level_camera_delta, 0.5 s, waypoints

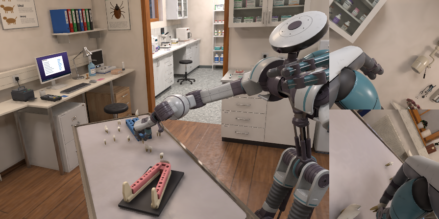R -157 676 1432, -6 89 45, -98 -13 12, 0, tips 21 45 153, 24 72 155, 9 54 83. L 250 141 595, -97 22 11, 15 17 97, 119, tips 21 14 152, 30 -130 154, 6 -130 154. Base. Camera 740, -2 33 94, 100 5 0

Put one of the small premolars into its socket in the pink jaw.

R500488500500502500500t501509498i501491497m500502495 L501500500500500499500 B500500500
